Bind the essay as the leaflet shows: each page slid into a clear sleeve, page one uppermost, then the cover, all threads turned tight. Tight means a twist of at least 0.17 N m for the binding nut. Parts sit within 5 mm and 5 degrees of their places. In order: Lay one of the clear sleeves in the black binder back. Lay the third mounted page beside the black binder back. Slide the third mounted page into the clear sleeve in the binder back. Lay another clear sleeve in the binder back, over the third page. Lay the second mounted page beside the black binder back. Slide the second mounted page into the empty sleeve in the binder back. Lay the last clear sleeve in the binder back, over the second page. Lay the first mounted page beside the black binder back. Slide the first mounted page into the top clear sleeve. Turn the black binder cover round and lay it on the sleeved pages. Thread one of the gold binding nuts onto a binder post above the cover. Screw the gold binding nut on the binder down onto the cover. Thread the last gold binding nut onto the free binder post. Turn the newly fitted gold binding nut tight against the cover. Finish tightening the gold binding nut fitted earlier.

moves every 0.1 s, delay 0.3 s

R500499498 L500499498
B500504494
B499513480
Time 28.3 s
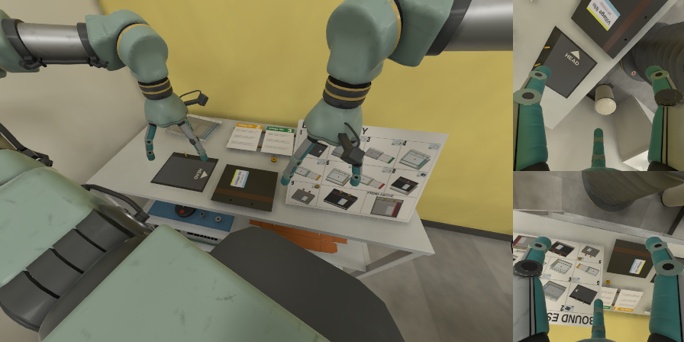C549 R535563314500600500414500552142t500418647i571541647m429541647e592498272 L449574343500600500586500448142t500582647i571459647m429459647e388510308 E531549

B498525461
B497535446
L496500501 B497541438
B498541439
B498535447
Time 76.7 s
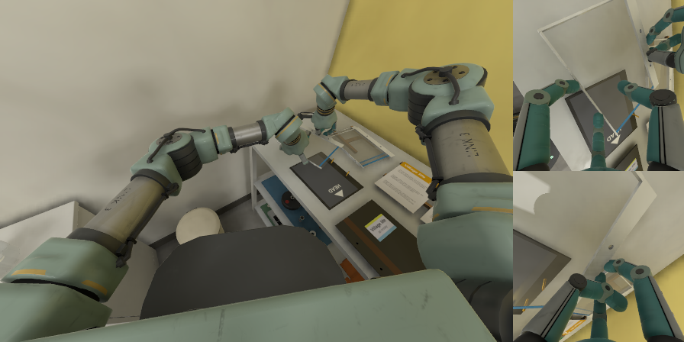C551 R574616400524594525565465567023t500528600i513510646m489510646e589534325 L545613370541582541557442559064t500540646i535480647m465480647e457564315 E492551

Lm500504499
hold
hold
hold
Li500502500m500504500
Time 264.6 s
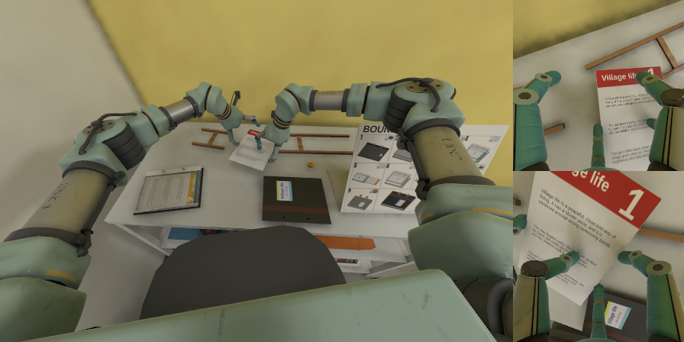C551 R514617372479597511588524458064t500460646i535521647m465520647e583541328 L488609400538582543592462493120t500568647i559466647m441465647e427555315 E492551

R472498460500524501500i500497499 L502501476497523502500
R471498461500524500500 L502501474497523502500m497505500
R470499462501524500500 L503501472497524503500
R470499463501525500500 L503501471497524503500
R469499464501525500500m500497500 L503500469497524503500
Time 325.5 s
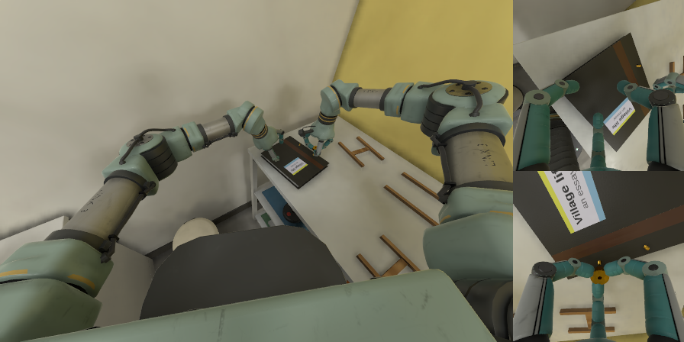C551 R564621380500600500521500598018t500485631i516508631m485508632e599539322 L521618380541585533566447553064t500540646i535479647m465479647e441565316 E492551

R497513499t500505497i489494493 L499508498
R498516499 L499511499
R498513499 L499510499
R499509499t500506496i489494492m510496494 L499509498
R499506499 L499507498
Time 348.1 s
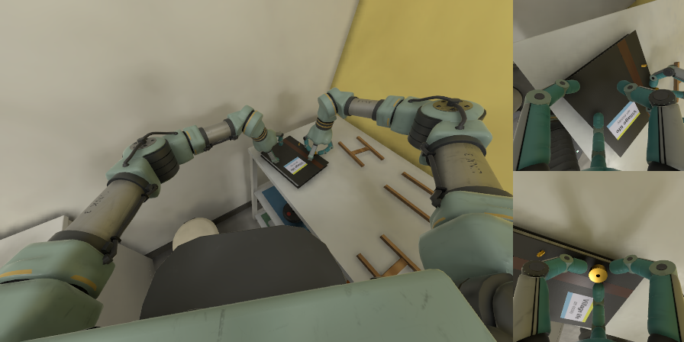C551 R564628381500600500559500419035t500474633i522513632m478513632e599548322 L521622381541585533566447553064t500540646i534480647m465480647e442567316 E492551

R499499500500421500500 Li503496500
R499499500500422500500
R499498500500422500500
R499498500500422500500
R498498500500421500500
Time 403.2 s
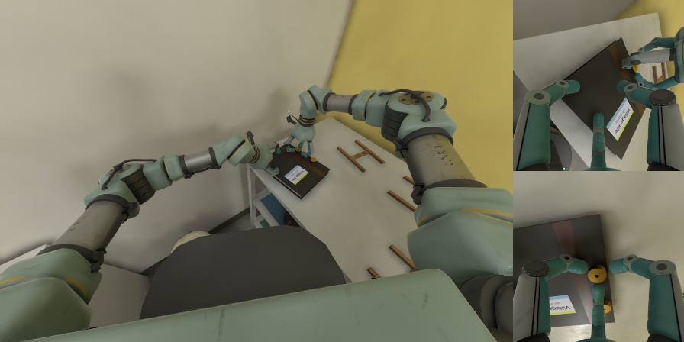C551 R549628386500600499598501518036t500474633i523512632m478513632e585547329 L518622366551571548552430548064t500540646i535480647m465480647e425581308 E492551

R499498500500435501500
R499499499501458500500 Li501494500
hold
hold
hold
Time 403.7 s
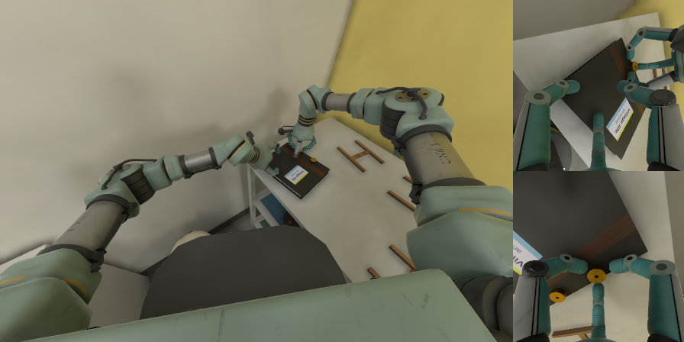C551 R548628386500600499530501595036t500474633i523512632m478513632e583546329 L518622366551571548552430548064t500540646i535480647m465480647e425581308 E492551

Li501494501
Rt500504500i496498500m504498500
Rt500508500i493497500m507496500
Rt500505498i494497497m506497497
Rt500501500i498499500m502499500
R500499499500504500500t500497500i497498501m504498501
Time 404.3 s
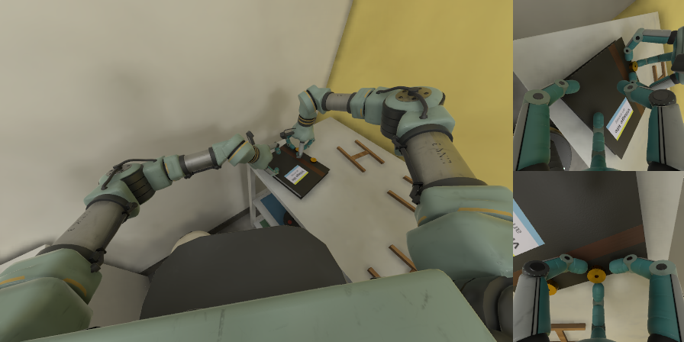C551 R548628386500600500513500599034t500475633i522512632m478512632e583545329 L519622366552571548552430548064t500540646i535480646m466480647e425581308 E492551

R500499499500524500500m503499502
R500499499500548499500t500501500i498499500m502499500
R500499498500567499500t500509496i491495493m509495493
R500499498500575499500t500515492i484491486m516490486
R500499498500577500500t500517489i480489482m520487481
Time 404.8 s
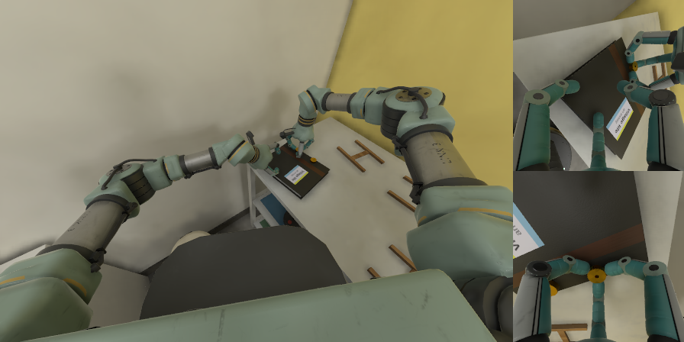C551 R548628386500600500520500598023t500477633i516509633m485509633e583545329 L518622366552571548552430548064t500540646i535480646m466480647e425581308 E492551

R500498498500578500500i482489484m518487483
R499497498501579500500t500515491i483489486m517487485 Li500494501
R499497498500579499500t500514491i484489487
R499497498500579499500i484490487m516487486
R498497498500578499500t500513492i485490488m515488487
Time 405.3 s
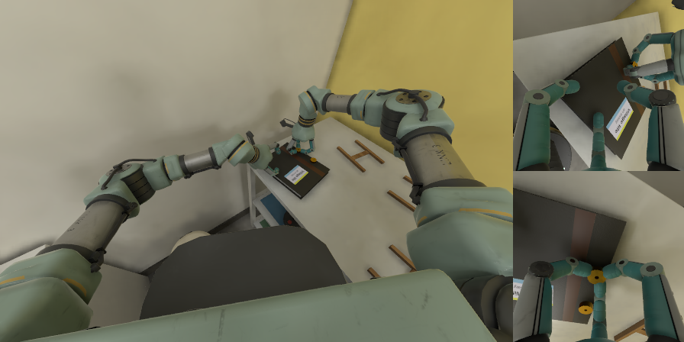C551 R549628386500600499593500537016t500481631i512508630m488510631e584547329 L518622366551571548552430548064t500540646i535480646m466480647e424581308 E492551

R498497498501578499500 Lm498493500
R498497498501579499500t500512493i486491489m514488488
R498498498501579500500
R497498499500579500500t500511493i487491490m513489489
R497498499500578500500 Lm499493501
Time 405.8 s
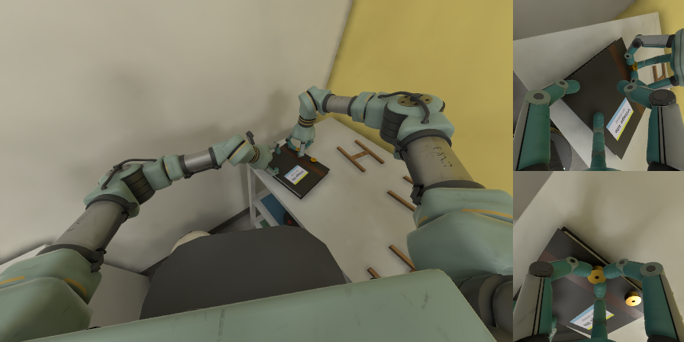C551 R549628385500600499575499434016t500481631i513508630m488510631e585549328 L518622366551571548552430548064t500540646i535480647m465480647e424581308 E492551

R497498500500578499500m512489489
R498498500500578499500i487492490 Li501494501
R498498500500579499500
R498498500500579500500
R498498501500579500500
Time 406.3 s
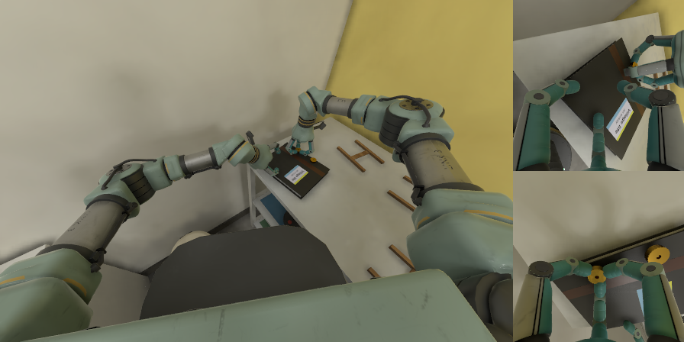C551 R548628385500600500475500403017t500481631i513508631m488510631e586551328 L518622367551571548552430548064t500540646i534480646m465480646e424581308 E492551

R499498501500579500500
R499498501500578500500t500511493i488492491m511489490
R499498501500578500500
R500498501500578500500
R500498500500579499500
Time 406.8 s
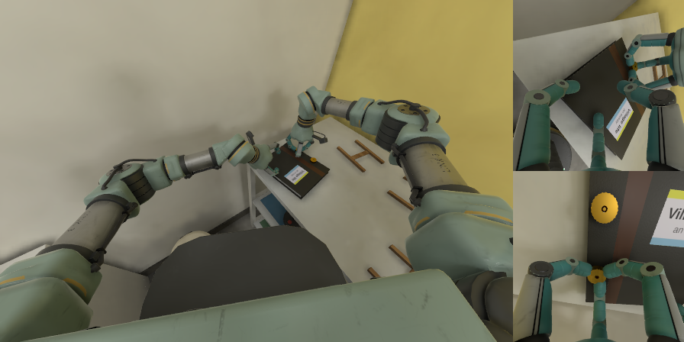C551 R548628385500600500402500479017t500481631i513508631m488509631e586554328 L518622367551571548552430548064t500540646i534480646m465480646e424581308 E492551

R500498500500575499500
R500498500500554500500 Li502494501
R500498499500530500500 Lm499493502
R500498499
Rt500508495i492495495m508492494
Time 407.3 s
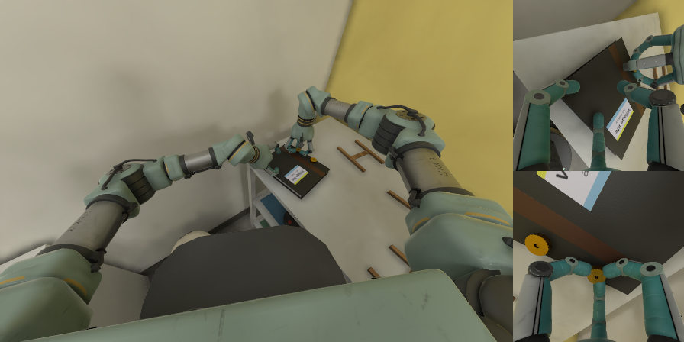C551 R548628386500600500436500577017t500481631i513508631m488509631e585557327 L518622366551571548552430548064t500540646i534480646m465480646e425581308 E492551

R500498499500501500500i493495495m507493494 Lm499492501
Li501494501
hold
Rt500504498i496497498m504496497 Lm498492501
Rt500499500i499500500m501500500
Rt500498500i501501500m499501500
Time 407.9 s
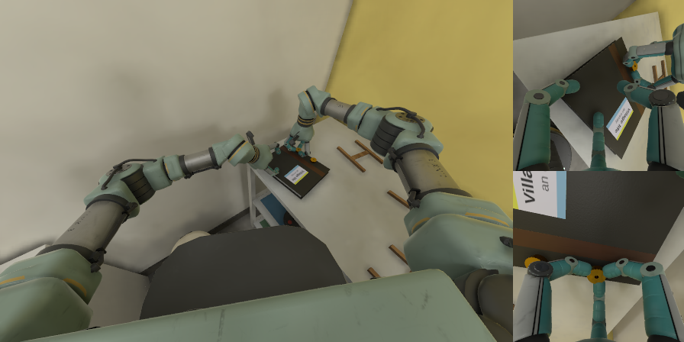C551 R548628386500600499459500591018t500480632i513508631m487509632e585558327 L518622366552571548552430548063t500540646i535480647m466480647e425581308 E492551

Rt500498500i502501500m498501500
Rt500497499i503502499m497501499
Rt500494500i507504500m493503500
R499499499t500496500i507504500m493503500
Rt500498501i505503501m495502501 Lm498492500
Ri503501501m497501501
hold
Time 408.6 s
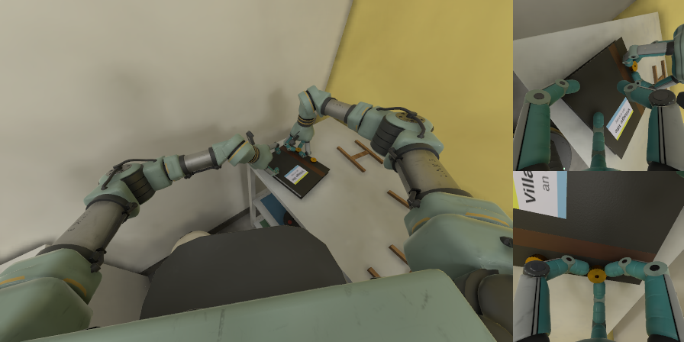C551 R548628386500600499459500591027t500476631i517510631m483511632e586558327 L518622366552571548552430548063t500540646i535480647m466480647e425581308 E492551

hold
R499497499 Li501493501m498492501
R499497499500487500500
R499497498500463500500
R499498498500441500500
R499498498500428500500
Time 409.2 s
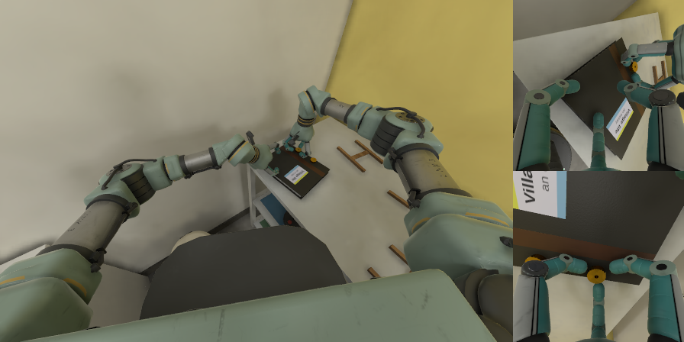C551 R548628386500600499458501591036t500474632i522513632m478513633e585558327 L518622367551571548552430548064t500540646i535480647m466480646e425581308 E492551

R499498498500424500500
R499498498500422500500
R499499497500421500500
R500499497500421500500
R500499498500422501500
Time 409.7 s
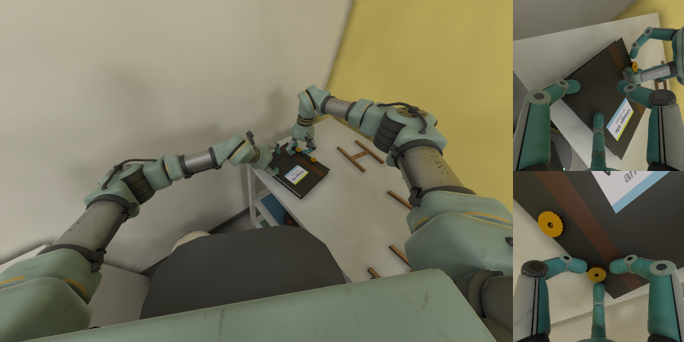C551 R548628386500600500405500530036t500474632i522513632m478513633e585556328 L518622366551571548552430548064t500540646i535480647m465480646e425581308 E492551

R501499498500422500500
R501499498500422500500
R501498498500421500500
R501498499500421500500
R501499499500421500500
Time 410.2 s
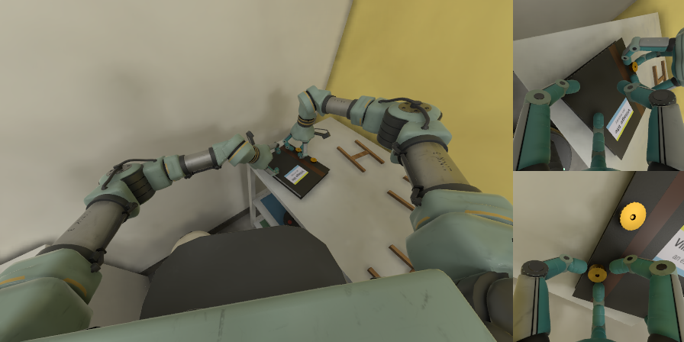C551 R548628385500600500430500428036t500474632i522513632m478513633e586552328 L518622366551571548552430548064t500540646i535480647m465480646e425581308 E492551

R500498499500422500500 Li501493500
R500499499500422500500 Lm497491501
R500499499500422500500
R501499500500421500500
R501498501500421500500 Li501493501
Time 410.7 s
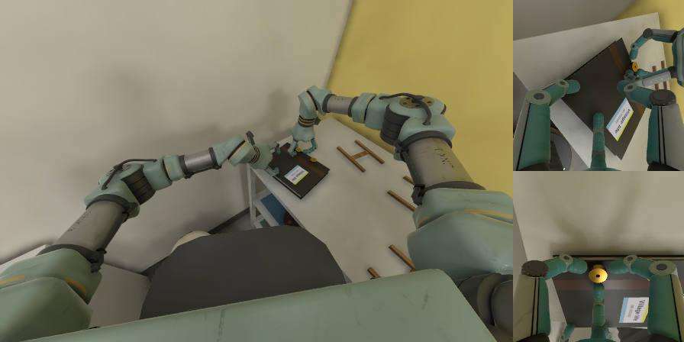C551 R548628385500600500532500405036t500474632i522513632m478513633e586549328 L518622366551571548552430548064t500540646i535480647m465480646e425581308 E492551

R500498501500421500500
R500499500500422500500
R499499500500422500500
R499499500499422500500 Lm498492501
R499498500499421500500
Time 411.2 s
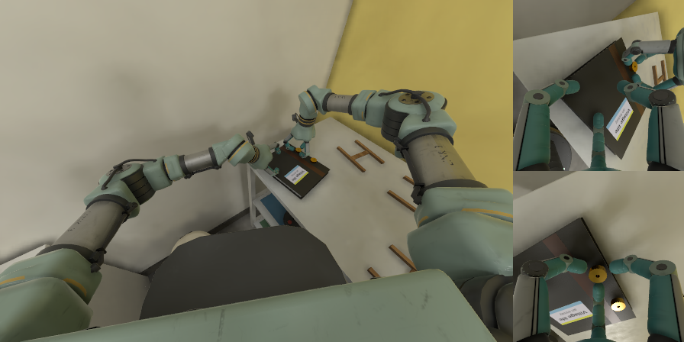C551 R549628386500600500599500486036t500474632i522513632m478513633e585547328 L519622366552571548552430548064t500540646i534480646m465480646e425581308 E492551

R499498501500421500500
R498498500500421501500
R498499500500435501500
R498499499500458500500
hold
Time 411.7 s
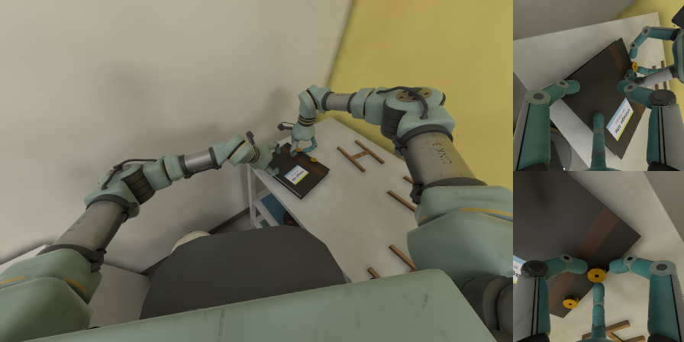C551 R549627386500600500557500582036t500474632i522513632m478513633e584546329 L519622366552571548552430548064t500540646i534480646m465480646e425581308 E492551

hold
hold
hold
R500500499t500505500i497498500m504498500 Li502493501
R501501498t500506500i491495500m509495500
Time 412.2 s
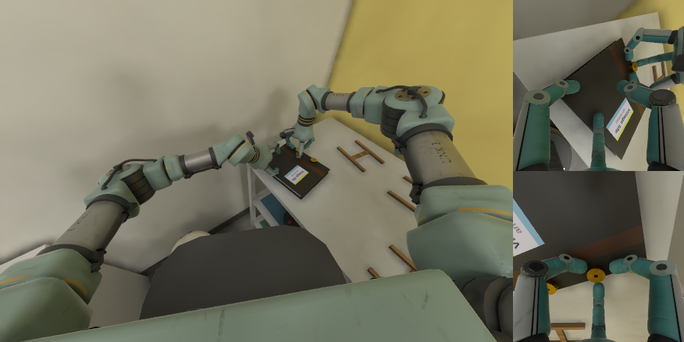C551 R548628386500600500513500599036t500474632i522513632m478513633e583545329 L518622366552571548552430548064t500540646i534480646m465480646e425581308 E492551

Rm504497500
R501500498500504500500t500503500i496498500m504497500 Lm498492502
R500499499500524500500t500498500
R501499499500548500500t500503497i494496495m508496495 Li502493502
R501500499500567500500t500506495i490494492m511494492
R500499498500575500500t500509495i488493492m512493491 Lm498492501
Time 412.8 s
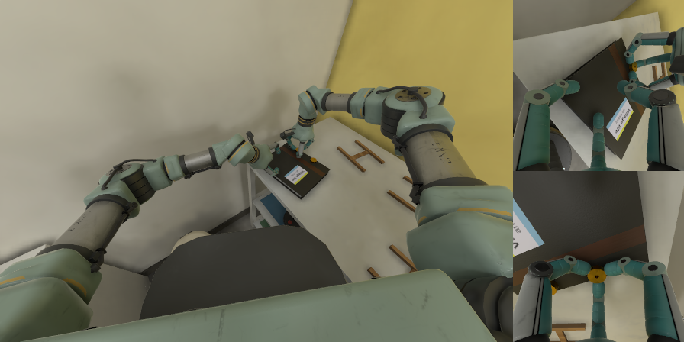C551 R548628386500600500514500599022t500479633i515509633m483510633e583545329 L519622366552571548552430548064t500540646i534480646m465480647e425581308 E492551

R500498498500578500500t500509495i488493491m512492490
R499498497500578500500t500510494i486492490m513490489 Li502493501
R499498497500579500500t500512493i484491488m515489487
R499498498500579499500t500513492i483490486m516488485
R498498498500579499500t500514492i482490486m517488485 Li503493500m498492500
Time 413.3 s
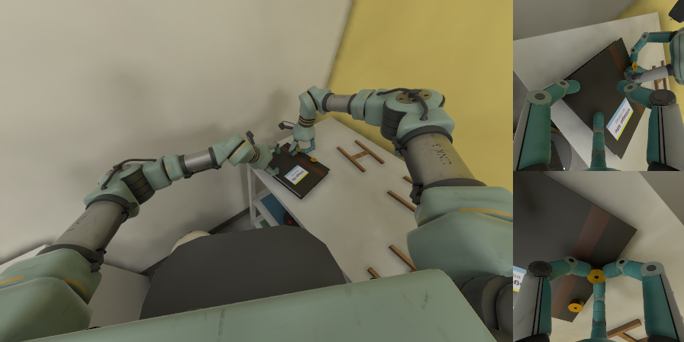C551 R549628386500600499582500557017t500480631i513508630m488509631e584546329 L518621366551571548552430548064t500540646i534480647m465480647e424581308 E492551

R498498498500579499500i483490486
R498498498501578499500t500513492i484490487m516488486
R498498498500578499500
R498498499500578500500t500512493i485490488m515488487 Li502494501
R498498499500579500500
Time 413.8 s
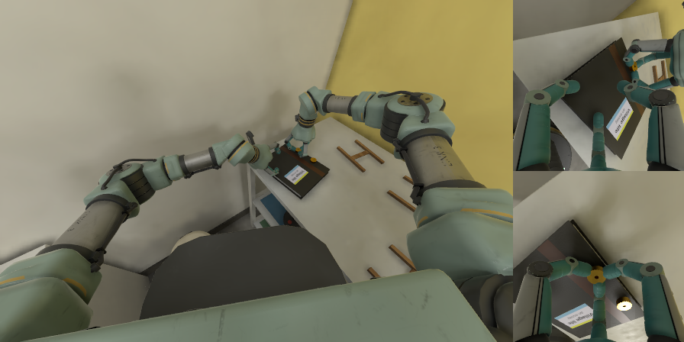C551 R549629385500600499588500452016t500481631i512508630m488509630e585548328 L518622366551571548552430548064t500540646i535480647m465480647e424581308 E492551

R498498499500579500500
R498498499500579499500t500511493i486490489m514489488
R498498500500579499500
R499498500500579499500
R499498500500578500500i486491489
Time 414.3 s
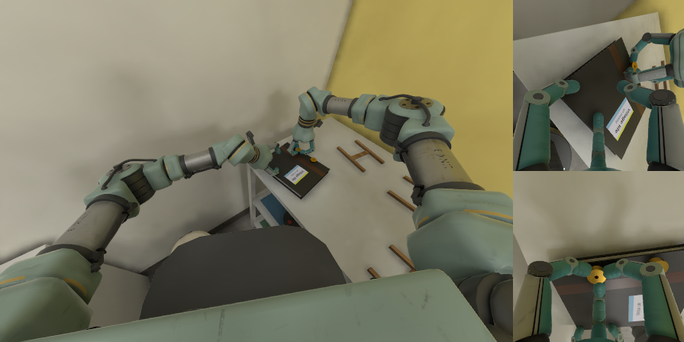C551 R548629385499600500497500400016t500481631i512508630m488508631e586550328 L518622367551571548552430548064t500540646i535480646m466480646e425581308 E492551

R499498501500578500500
R500498501500579500500
R500498501500579500500
R501499500500579500500
R501498500500579500500m513489489
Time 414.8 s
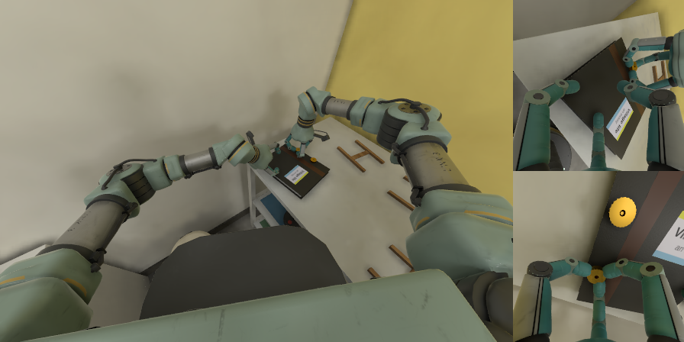C551 R548629385500600500410500457016t500481631i512508630m488508631e586553328 L519622366551571548552430548064t500540646i535480646m465480646e425581308 E492551

R501498500500579500500
R501499500500574500500
R501499499500554500500
R501498499500530500500
hold
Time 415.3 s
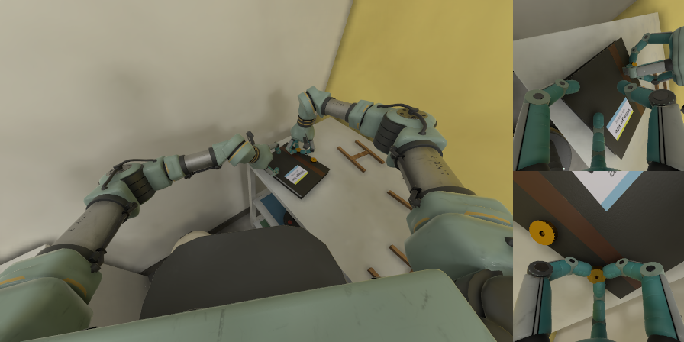C551 R548629386500600500421500562016t500481631i512508630m488508631e586556327 L519622366551571548552430548064t500540646i535480646m465480646e425581308 E492551

hold
R500498498
R500498498500500500500
hold
hold
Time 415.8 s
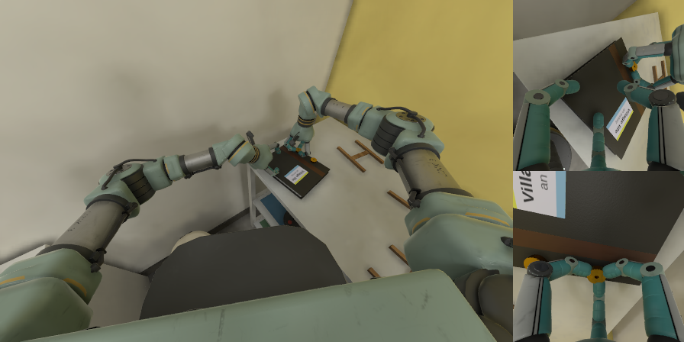C551 R548629386500600500459500591016t500481631i512508630m488508631e586558327 L519622366551571548552430548064t500540646i535480646m465480646e425581308 E492551

Rt500506497i493495495m507494495
Rt500499500i499500500m501500500
Rt500498500i501501500m499501500
Rt500497500i502501500m498501500
Rt500497499i502501499m497501499
Rt500495500i507503500m493503500 Lm497493501
Rt500497501i508504501m492503501
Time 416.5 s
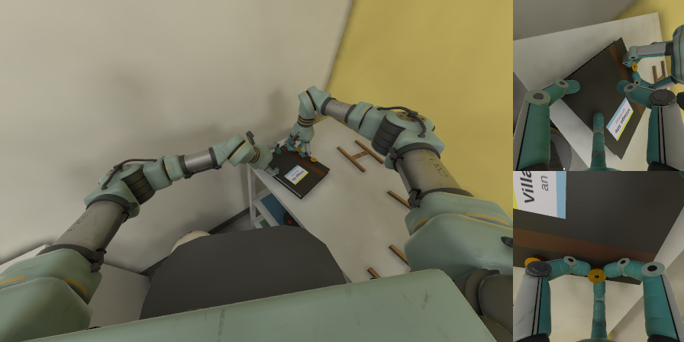C551 R548628386500600500459500591021t500479631i514509631m486510632e586558327 L519622366551571548552430548064t500540646i535480646m465480646e425581308 E492551

Ri506503501m494502501
Ri503501501
Rt500500501 Li503494502
hold
R499497499
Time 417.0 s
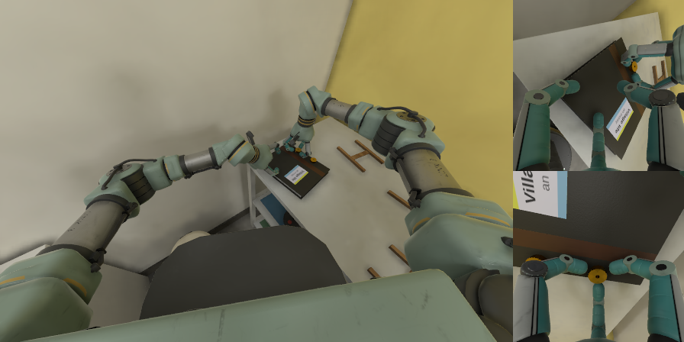C551 R548628386500600500459500591035t500474632i522513632m478513632e586558327 L518622366551571548552430548064t500540646i535480646m465480646e425581308 E492551

R499496499500487500500
R499496499500463500500 Li503494501
R499498498500441500500
R499499498500428500500
R499499498500423500500
R499498498500422500500 Li503493501
R499498498500421500500 Lm498492501
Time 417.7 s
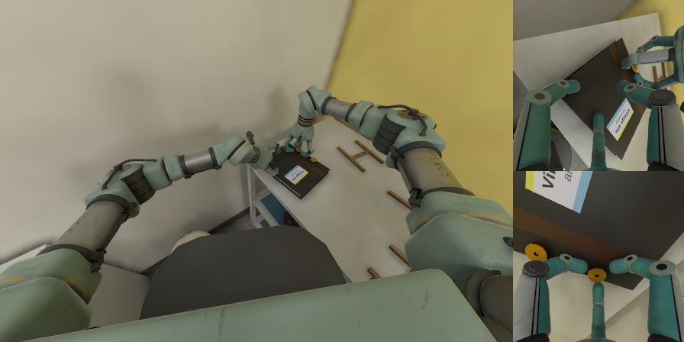C551 R548628386500600500433500574036t500474633i522513632m478513632e586557327 L518622367551571548552430548063t500540646i534481647m465480647e425581308 E492551

R499498498500421500500
R500499498500421500500
R500499498500421500500
R501499498500421500500 Li503493500
R501498498500421500500
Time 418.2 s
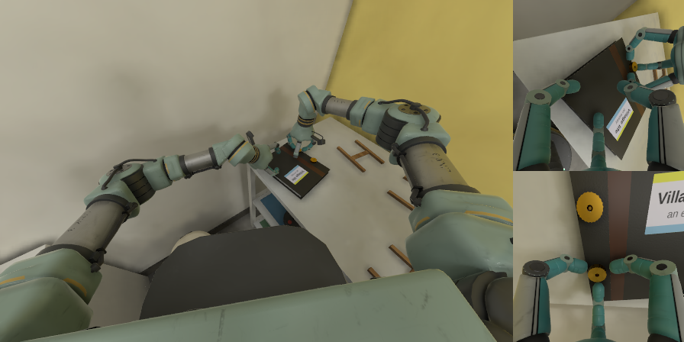C551 R548628385500600500403500475036t500474633i523513632m478513632e586553328 L518622367551571548552430548063t500540646i534480647m465480647e425581308 E492551

R501499498500422500500
R501498499500422500500
R501499499500422500500 Lm497492502
R500498499500421500500
R501499499500421500500
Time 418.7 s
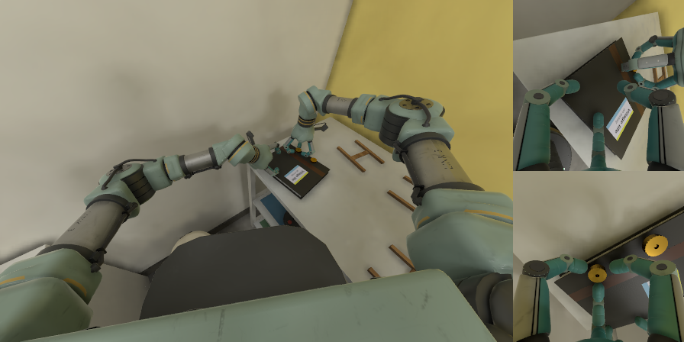C551 R548628385500600500479500402036t500474633i523513632m478513632e586550328 L519622366552571548552430548064t500540646i535480646m466480646e425581308 E492551

R500498500500421500500
R501499500500421500500 Li502493501
R500499501500421500500
R500499501500421500500 Lm496492501
R499499501500421500500
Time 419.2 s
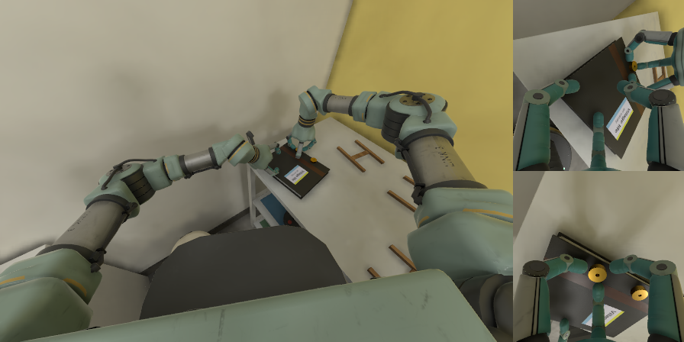C551 R549628385500600500578500437036t500474633i523513632m478513632e585548328 L519622366552571548552430548064t500540646i535480646m466480647e425581308 E492551

R499498500499422500500
R499498500500422500500
R499498500500421500500 Li502493501
R499499500500421500500
R498499499500434500500 Lm496491500
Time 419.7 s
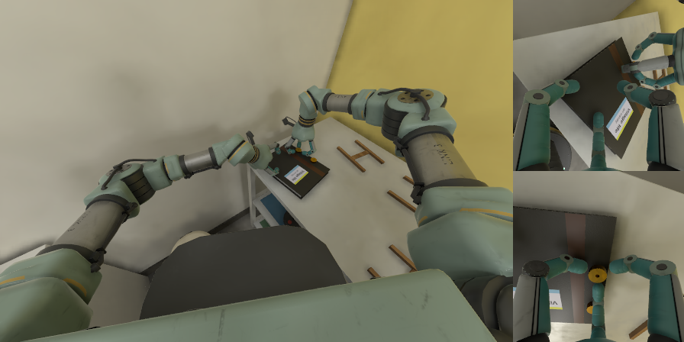C551 R549628386500600500591500541036t500474633i523513632m478513632e584546329 L519622366552571548552430548064t500540646i535480646m466480647e424581308 E492551

R498499499499458500500
R499499499
R500499499500494500500
R500499499
hold
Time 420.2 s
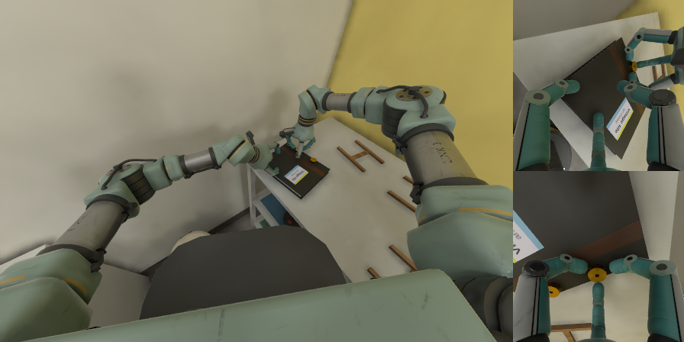C551 R548628386500600500516500599036t500474633i523513632m478513632e583545329 L518622367552571548552430548064t500540646i535480646m465480647e424581308 E492551

Rt500505500i497498500m503498500
R499500499i491495500m509495500
R499501500t500505500 Lm497492501
Rt500503500i496498500m504498500
R499500500500504500500t500498500
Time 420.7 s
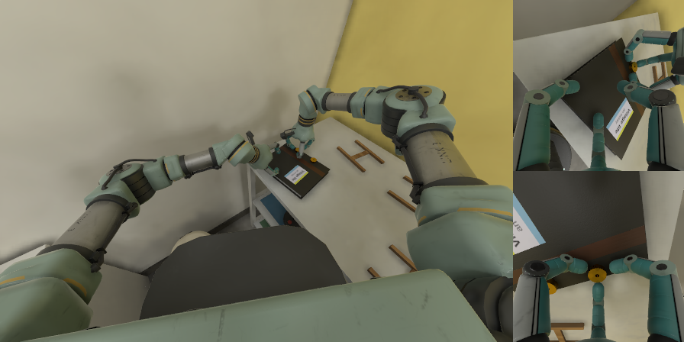C551 R549628386500600500511500599034t500475633i522513632m478512632e583545329 L518622367551571548552430548064t500540646i534480646m465480646e425581308 E492551

R500499499500524500500t500505496i492496494m508496494
R501499499500548500500t500512492i484491487m516491487
R501499498500567500500t500517489i479488482m521488482
R500498498500576500500t500513492i484491488m516489487
R500497498500578500500t500514491i483490487m516488486
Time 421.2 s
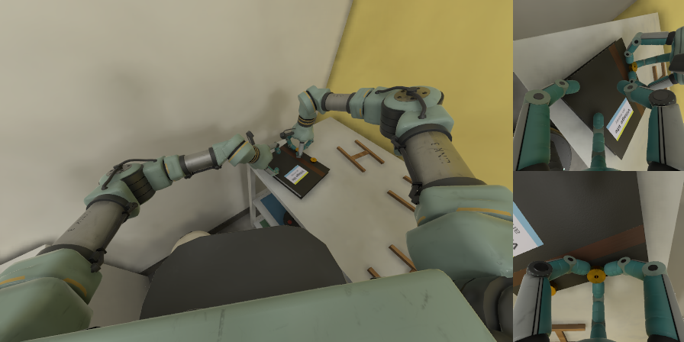C551 R548628386500600500517500598021t500479632i515508632m485509632e583545329 L518622367551571548552430548064t500540646i535480646m465480646e425581308 E492551

R499497498500579500500i483489486 Lm497492502
R499498497500579499500i483490487
R498498497500579499500t500513491i484490487m515488487
R498498498500579499500t500513492i485490488m514488488
R498498498501579500500
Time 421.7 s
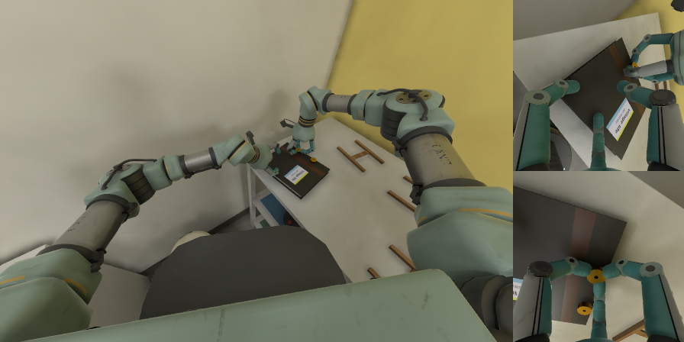C551 R549629386500600499592501538016t500481631i512507630m488509630e584547329 L518622366551571548552430548064t500540646i535480646m465480646e424581308 E492551

R498498498501579500500t500512493i486490489 Li502494501
R498498498501579500500m513488488
R497498499500579500500t500511493m513488489
R497498499500578500500i486491490
R497498500500578500500 Lm496492501
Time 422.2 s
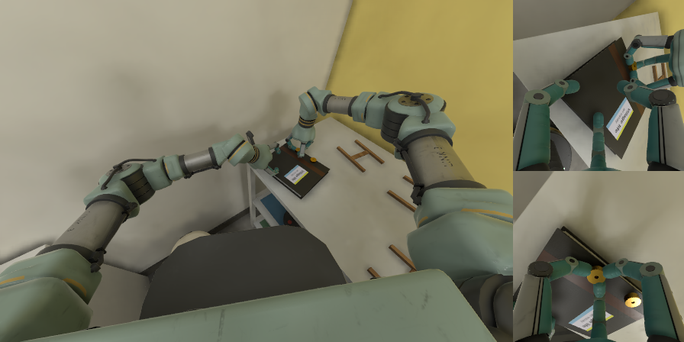C551 R549629385500600500576500435016t500481631i512508630m488509631e585548328 L518622366551571548552430548064t500540646i535480647m466480647e424581308 E492551

R498498500500579500500
R498498500500579500500i487491490m512488489
R498498501500579500500t500511493
R499498501500579500500m511488490
R499499501500579500500
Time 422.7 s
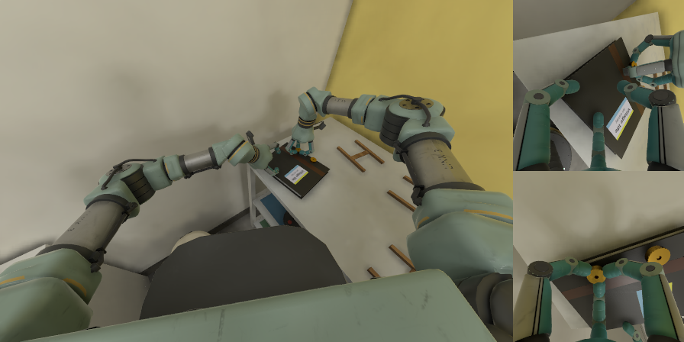C551 R548629385500600500476500403016t500481631i513507631m488508631e586551328 L518622367551571548552430548064t500540646i535480647m466480647e424581308 E492551

R500498501500579500500i488491490
R500499501500579500500 Lm496492500
R501499501500579500500
R501499500500579500500
R501498500500579500500
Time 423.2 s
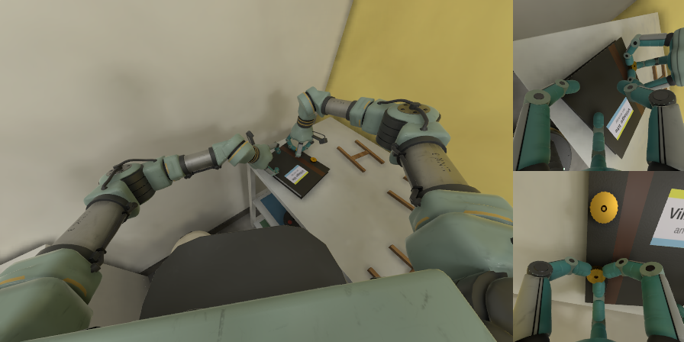C551 R548629386500600500402500478017t500480631i513507631m487508631e586553328 L518622367551571548552430548064t500540646i535480647m465480647e425581308 E492551

R502499500500575500500 Lm497492501
R501499499500555500500
hold
hold
hold
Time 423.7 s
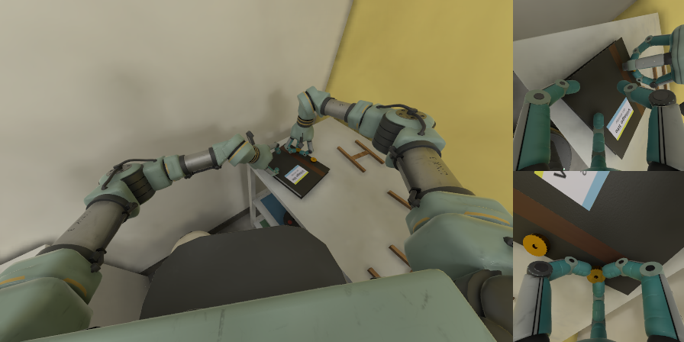C551 R548629386500600500436500577017t500480631i513507631m487508631e585557327 L518622366551571548552430548064t500540646i534480647m465480646e425581308 E492551

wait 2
Rt500506497i494495496m506493495 Lm498492501
Rt500499500i499500500m501500500 Li503494501
Rt500499500i501501500m499501500
Rt500498500i502501500m498501500
R500499498t500497499i503501499m497501499
